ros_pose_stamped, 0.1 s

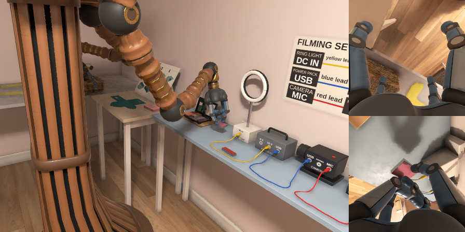R 692 -7 83, 13 -32 -94, 36 -87 34, 0, tips 0 34 117, 27 0 181, 0 -5 153, -27 -1 181. L 72 831 107, 0 0 -100, 0 -100 0, 195, tips 0 110 179, 110 0 179, 0 -110 179, -110 0 179. Camera -146 -1084 599, 43 83 -35, 90 -44 5
right_pose: {position: {x: 0.6917, y: -0.0071, z: 0.0827}, orientation: {x: 0.965, y: 0.194, z: 0.034, w: 0.172}}
right_gripper: {position: 0.0000}
right_thumb: {thumb_x: 0.0000, thumb_y: 0.0340, thumb_z: 0.1168}
right_index: {index_x: 0.0269, index_y: -0.0002, index_z: 0.1812}
right_middle: {middle_x: 0.0002, middle_y: -0.0049, middle_z: 0.1533}
right_ring: {ring_x: -0.0268, ring_y: -0.0009, ring_z: 0.1811}
left_pose: {position: {x: 0.0716, y: 0.8308, z: 0.1066}, orientation: {x: 1.000, y: 0.000, z: -0.001, w: 0.000}}
left_gripper: {position: 0.1954}
left_thumb: {thumb_x: 0.0000, thumb_y: 0.1098, thumb_z: 0.1788}
left_index: {index_x: 0.1098, index_y: 0.0000, index_z: 0.1788}
left_middle: {middle_x: 0.0000, middle_y: -0.1098, middle_z: 0.1788}
left_ring: {ring_x: -0.1098, ring_y: 0.0000, ring_z: 0.1788}

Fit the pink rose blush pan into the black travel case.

right_pose: {position: {x: 0.6925, y: 0.0156, z: 0.0858}, orientation: {x: 0.948, y: 0.265, z: 0.046, w: 0.169}}
right_gripper: {position: 0.0005}
right_thumb: {thumb_x: 0.0000, thumb_y: 0.0340, thumb_z: 0.1214}
right_index: {index_x: 0.0211, index_y: 0.0000, index_z: 0.1787}
right_middle: {middle_x: 0.0002, middle_y: -0.0096, middle_z: 0.1492}
right_ring: {ring_x: -0.0210, ring_y: -0.0011, ring_z: 0.1787}
left_pose: {position: {x: 0.0718, y: 0.8307, z: 0.1067}, orientation: {x: 1.000, y: 0.000, z: -0.001, w: 0.000}}
